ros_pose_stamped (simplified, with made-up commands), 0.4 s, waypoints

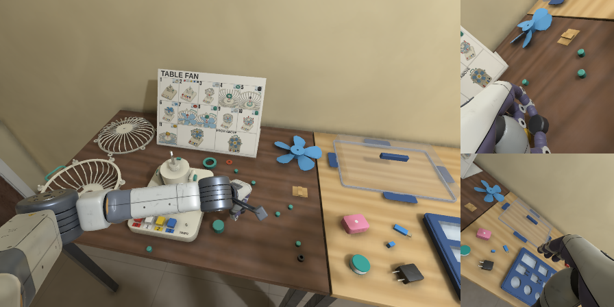R 280 -451 424, 0 0 -100, 100 0 0, 96, tips 15 -12 123, 21 106 124, 4 106 125, -13 107 122, -28 104 102. L 510 50 40, 0 0 -100, -95 31 -1, 12, tips 17 -27 107, 18 -65 108, 7 -44 63, -10 -41 57, -22 -41 51. Base. Head 10 44. Camera 131 13 637, 71 13 -69, 17 -98 0
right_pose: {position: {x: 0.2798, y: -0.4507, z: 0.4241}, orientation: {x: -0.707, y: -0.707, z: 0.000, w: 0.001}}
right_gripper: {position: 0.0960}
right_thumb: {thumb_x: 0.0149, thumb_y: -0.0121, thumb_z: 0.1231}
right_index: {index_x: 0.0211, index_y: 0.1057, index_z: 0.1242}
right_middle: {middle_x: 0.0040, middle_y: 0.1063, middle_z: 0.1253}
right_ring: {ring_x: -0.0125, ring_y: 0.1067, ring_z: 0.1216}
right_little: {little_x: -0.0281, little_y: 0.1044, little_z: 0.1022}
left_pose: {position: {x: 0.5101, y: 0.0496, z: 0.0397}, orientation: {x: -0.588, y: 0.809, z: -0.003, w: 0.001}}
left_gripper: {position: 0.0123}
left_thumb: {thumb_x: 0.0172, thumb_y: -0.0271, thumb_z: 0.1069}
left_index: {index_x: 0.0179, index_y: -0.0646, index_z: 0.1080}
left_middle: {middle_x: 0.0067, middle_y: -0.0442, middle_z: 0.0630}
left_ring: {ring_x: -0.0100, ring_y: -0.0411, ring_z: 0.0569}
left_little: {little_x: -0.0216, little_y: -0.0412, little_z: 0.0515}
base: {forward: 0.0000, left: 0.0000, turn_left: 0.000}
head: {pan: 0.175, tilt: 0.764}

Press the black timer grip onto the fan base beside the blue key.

right_pose: {position: {x: 0.2794, y: -0.4500, z: 0.4246}, orientation: {x: -0.707, y: -0.707, z: 0.000, w: 0.000}}
left_pose: {position: {x: 0.4675, y: 0.1353, z: 0.0627}, orientation: {x: -0.534, y: 0.846, z: -0.002, w: -0.001}}
left_gripper: {position: 0.0000}
left_thumb: {thumb_x: 0.0180, thumb_y: -0.0355, thumb_z: 0.1033}
left_index: {index_x: 0.0196, index_y: -0.0545, index_z: 0.1033}
left_middle: {middle_x: 0.0067, middle_y: -0.0444, middle_z: 0.0626}
left_ring: {ring_x: -0.0100, ring_y: -0.0421, ring_z: 0.0559}
left_little: {little_x: -0.0216, little_y: -0.0422, little_z: 0.0505}
